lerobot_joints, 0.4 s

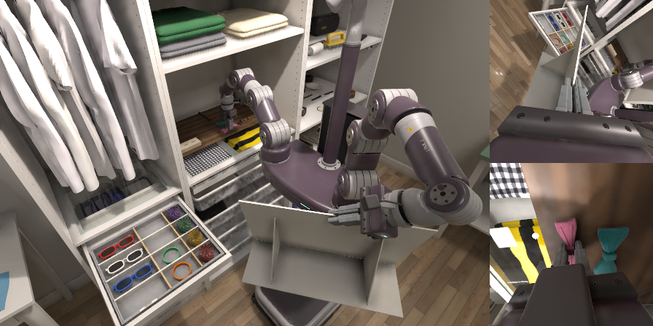R joints 104 53 17 60 0 51 -109, -62 -691 87, 0 1 -100, 9 -100 -1, 16. L joints 50 -9 31 81 -138 -105 -89, 327 284 461, 23 -72 -65, -70 -59 40, 7. Torso joints 805. Base. Camera 730 492 959, -47 -62 -63, -78 62 -4
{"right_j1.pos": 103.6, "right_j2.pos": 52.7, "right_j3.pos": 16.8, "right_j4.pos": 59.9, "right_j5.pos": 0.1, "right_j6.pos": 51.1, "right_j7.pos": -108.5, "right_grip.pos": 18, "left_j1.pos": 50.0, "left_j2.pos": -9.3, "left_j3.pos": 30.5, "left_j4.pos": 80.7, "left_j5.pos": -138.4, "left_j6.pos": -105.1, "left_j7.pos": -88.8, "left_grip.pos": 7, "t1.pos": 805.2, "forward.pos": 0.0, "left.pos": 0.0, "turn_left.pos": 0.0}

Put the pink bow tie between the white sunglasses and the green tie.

{"right_j1.pos": 103.6, "right_j2.pos": 48.0, "right_j3.pos": 16.8, "right_j4.pos": 62.8, "right_j5.pos": -0.2, "right_j6.pos": 52.8, "right_j7.pos": -108.3, "right_grip.pos": 12, "left_j1.pos": 50.1, "left_j2.pos": -9.1, "left_j3.pos": 30.5, "left_j4.pos": 80.6, "left_j5.pos": -138.4, "left_j6.pos": -105.3, "left_j7.pos": -88.7, "left_grip.pos": 0, "t1.pos": 805.4, "forward.pos": 0.0, "left.pos": 0.0, "turn_left.pos": 0.0}
